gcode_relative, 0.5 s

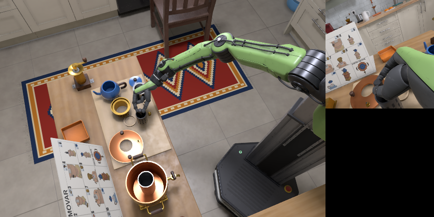R 351 -636 158, 67 48 -57, 58 -81 0, 3, tips 15 35 124, 15 62 125, 7 45 63, -10 43 55. Camera 677 -189 1249, -33 -31 -89, -67 74 -1

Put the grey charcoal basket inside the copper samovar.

G91 G1 X87.2 Y16.8 Z22.7 A-0.2 B-2.1 C-8.5 S0.0
